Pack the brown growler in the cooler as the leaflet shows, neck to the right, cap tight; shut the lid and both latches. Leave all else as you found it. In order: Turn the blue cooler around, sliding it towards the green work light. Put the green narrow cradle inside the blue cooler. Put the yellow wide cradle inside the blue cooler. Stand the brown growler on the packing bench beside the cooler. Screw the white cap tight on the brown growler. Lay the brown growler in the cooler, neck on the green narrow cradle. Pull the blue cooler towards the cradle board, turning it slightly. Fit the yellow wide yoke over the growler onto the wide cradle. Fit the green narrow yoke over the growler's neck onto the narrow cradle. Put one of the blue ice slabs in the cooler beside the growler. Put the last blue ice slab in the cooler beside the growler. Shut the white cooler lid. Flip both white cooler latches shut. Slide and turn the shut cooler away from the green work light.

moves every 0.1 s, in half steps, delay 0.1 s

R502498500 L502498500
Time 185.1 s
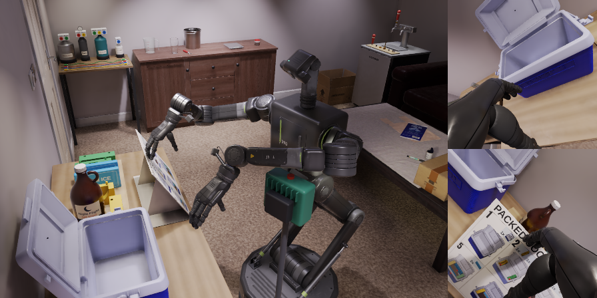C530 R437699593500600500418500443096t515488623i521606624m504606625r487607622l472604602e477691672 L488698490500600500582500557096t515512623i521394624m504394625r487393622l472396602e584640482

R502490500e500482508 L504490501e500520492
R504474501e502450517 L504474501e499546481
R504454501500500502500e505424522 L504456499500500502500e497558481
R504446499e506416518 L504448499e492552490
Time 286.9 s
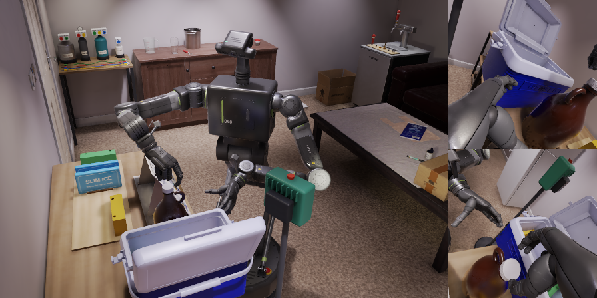C530 R450692532500600500597500475056t515511624i524582626m507582626r490540566l479539559e403662605 L482729545409529471470501596096t515528613i521378614m504378615r488377611l472384593e595725578

R502498500500446500500 L448492479497496514500e445538538
R501498502500458500500 L459494484497498512500e455522522
R501498502500476502500 L477496492
L492496498
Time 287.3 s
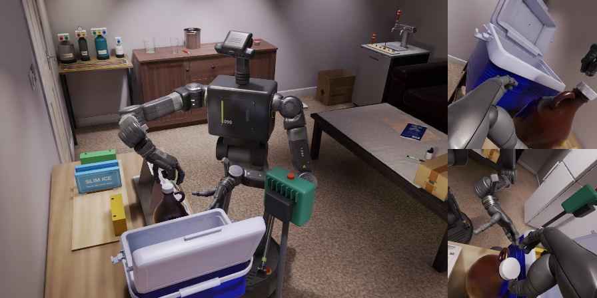C530 R450692532501600500600499504056t515511624i524582626m507582626r490540566l479539559e409661599 L473728541407521470469500595096t515528613i521378614m504378615r488377611l472383593e586730583

hold
R503498503500500500500
hold
hold
hold
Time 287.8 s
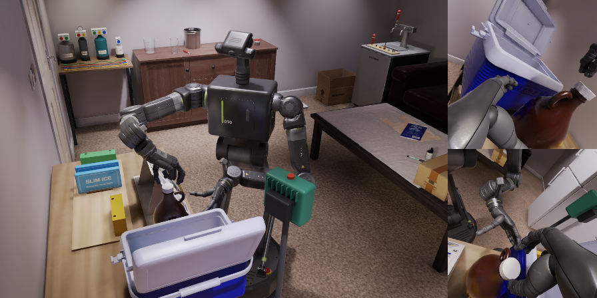C530 R451692532500600500600500506056t515511624i524582626m507582626r490540566l479539559e409661599 L472728541407521470469500595096t515528613i521378614m504378615r488377611l472383593e586730583

L503498503
R503496503 L505498503
hold
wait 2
R500502502t500503500i500498500m500497500 L489498495t501499501i500502501m500502501r500501502l500499499
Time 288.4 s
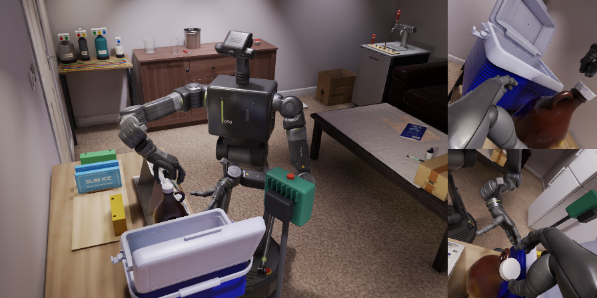C530 R451692532500600500600500506056t515511624i524582626m507582626r490540566l479539559e409661599 L473728542407521470469500595096t515528613i521378614m504378615r488377611l472383592e586730583

R498508501t500504500i500499500m500498500 L473498491m500501500
R496514501t500511499i500495500m499494499r500501498l500500498 L458498485t500495503i500504502m500502501r500501501
R496516501t500501500i500499500m500499500r500501500l501500500 L452498486t500499500i501500500m500499500
R498514501t500507499i500495499m500496499r500500499l500500499 L452498484t500496502i500501501m500501501
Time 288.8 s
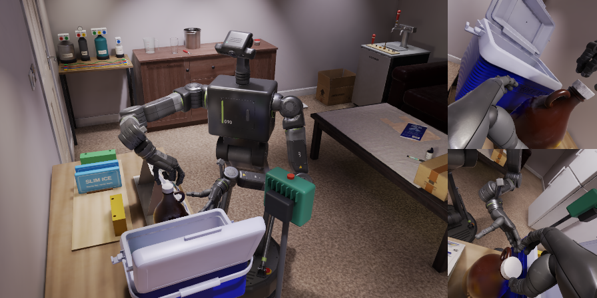C530 R450695532500600500600500506044t515518624i524579626m506578625r490541565l479539558e408663599 L465728539407521470469500595096t515525615i521381615m504379616r488378612l472383593e579730582

R500512502t500496500i500500499m500501500r500500501l500500501 L458498487t500502499i500499500m500500501e451508513
R501512502i500501500m500501500l500500501 L464500487
R501514502i500502501 L466502489
R501514502 L468500488
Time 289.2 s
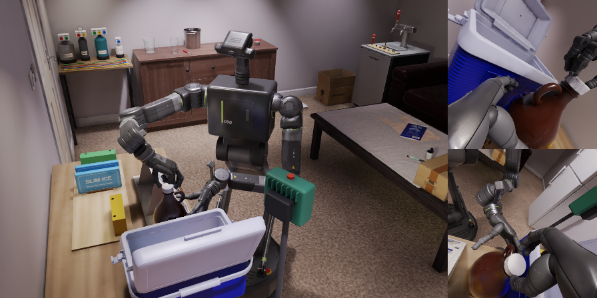C530 R449698532500600500600500506048t515515624i524579625m506578625r490540566l479539560e408664599 L457728536407521470469500595096t515527615i521380615m504379616r488378612l472383593e570731583

R502512500 L467502490
R504508501 L473500491
R504506501 L479500495
R503504503 L489498495
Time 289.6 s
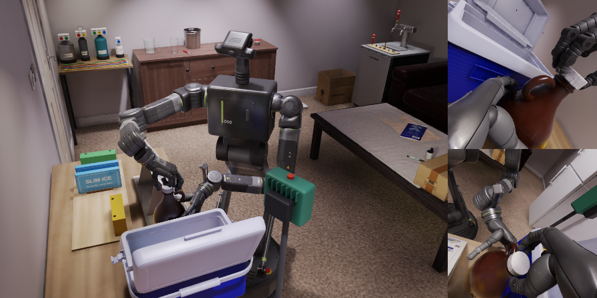C530 R449701532500600500600500506049t515515624i524579626m506578625r490541566l479539560e408665600 L451729534407521470469500595096t515527615i521380615m504379616r488378612l472383593e564730583

hold
hold
L503498503
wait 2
Rt500503500i500496499m500497500 Lt500497502i500503502m500504502r500503502l500503503
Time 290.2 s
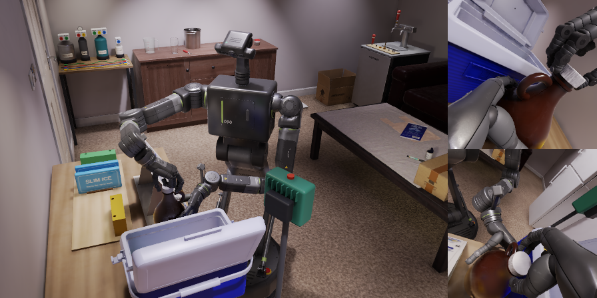C530 R449701532500600500600500506049t515515624i524579626m506578625r490541566l479539560e408666600 L450729534407521470469500595096t515527615i521380615m504379616r488378612l472383593e563730583

Rt500509500i500491499m500492500 Lt500491505i500509506m500509506r500508506l500509507
Rt500512500i500487500m500488500 Lt500488507i500512508m500513508r500512508l500512509
Rt500511500i500489500m500489500 Li500511507m500501501l500506504
Rt500504499i500500499m500499499 Li500500499m500498497r500498498l500501501
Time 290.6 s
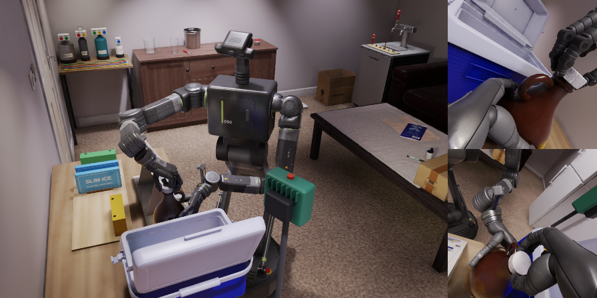C530 R450701532500600500600500506035t515520625i524570626m506570626r490541566l479539560e408666600 L451729533407521469468501595096t515519620i522387621m504386622r488386618l472393600e563730583

Rt501518496i499495498m500496497r500500498l500501498 Lt501495501i499509503m500505501r500504501
Rt503530491i498490497m499490495r500500497l501500497 Lt501485503i499514504m500510503r500506502l500501501
Rt503531490i498486497m499487495l501500497 Lt501478504i499519506m500513504r500507502l500505503
Rt503532490i498483496m499485495r500500497l501501497 Lt501476504m500510502r500506502l500506504
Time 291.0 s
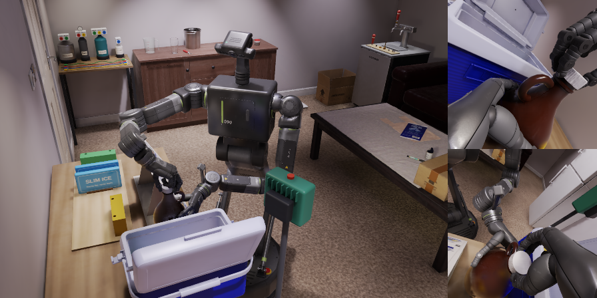C530 R449701532500600500600500506033t515522624i524571625m506570625r490540563l479539557e408666600 L451729533407522469468501595096t515516620i522391622m504387621r488386618l472393601e563730583

Rm500485495r500500497l501500498 L498504508t500472505i499519506m500513504l500504502
Rt503532489l500500498 L500510508501502502500t500471505r500504501l501502501
Rr500500497l500500498 L500516508m500512503l501504502
R504496501500502500500 L500520510t498471504i497519505
